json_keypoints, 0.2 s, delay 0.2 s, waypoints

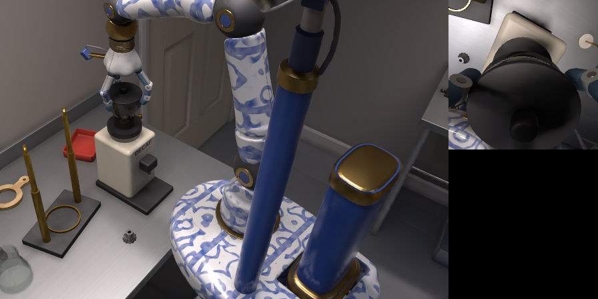R 476 41 332, 1 0 -100, 13 -99 0, 86, tips 0 -52 146, 44 26 147, -42 25 146. Base. Camera -325 655 1073, 44 -60 -67, -74 -67 11
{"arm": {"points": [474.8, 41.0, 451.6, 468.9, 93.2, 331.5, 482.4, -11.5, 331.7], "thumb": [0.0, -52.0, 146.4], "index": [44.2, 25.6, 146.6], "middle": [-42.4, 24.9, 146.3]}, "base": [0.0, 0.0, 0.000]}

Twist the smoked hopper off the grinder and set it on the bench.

{"arm": {"points": [477.0, 41.3, 453.2, 438.6, 65.0, 332.9, 517.1, 17.4, 333.5], "thumb": [0.0, -38.5, 144.6], "index": [24.5, 14.1, 142.9], "middle": [-21.7, 14.4, 142.4]}, "base": [0.3, 0.2, 0.001]}
